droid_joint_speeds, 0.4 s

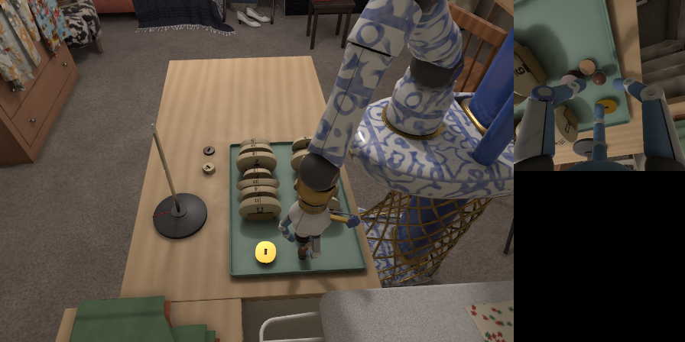R joints -36 40 6 112 -8 28 6, 385 279 86, 0 0 -100, 75 66 0, 45, tips 0 -31 146, 27 15 147, -26 15 146. Torso joints 591. Base. Camera 524 681 803, -4 -66 -75, -100 7 0

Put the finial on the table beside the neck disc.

[0.00, 0.02, 0.00, -0.01, 0.00, -0.02, 0.00, 0.68, 0.000, 0.000, 0.000, 0.000, 0.000, 0.000, 0.000, 0.000, 0.000, 0.000, 0.000, 0.000, 0.000]
